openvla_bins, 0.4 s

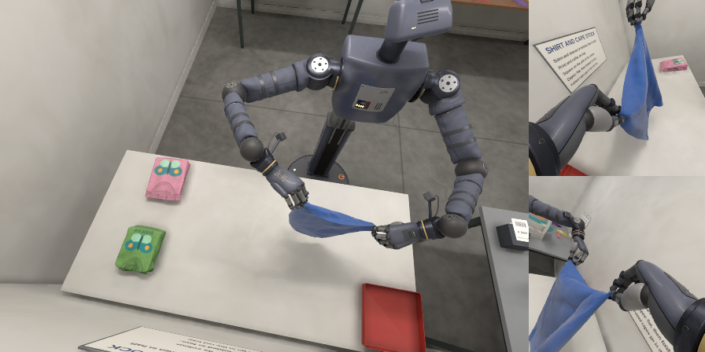R 115 75 771, 40 69 60, 61 29 -74, 0, tips 15 45 122, 21 56 125, 4 55 124, -12 51 122, -28 53 109. L 399 192 870, -38 14 92, 88 -26 40, 0, tips 16 -42 125, 23 -53 126, 4 -50 125, -12 -47 122, -28 -49 109. Base. Camera 1298, 1 -42 -91

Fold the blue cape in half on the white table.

106 152 125 128 139 158 0 128 128 128 128 128 128 128 128 128 128 128 128 128 128 128 121 143 106 111 109 101 0 128 128 128 128 128 128 128 128 128 128 128 128 128 128 128 128 128 128
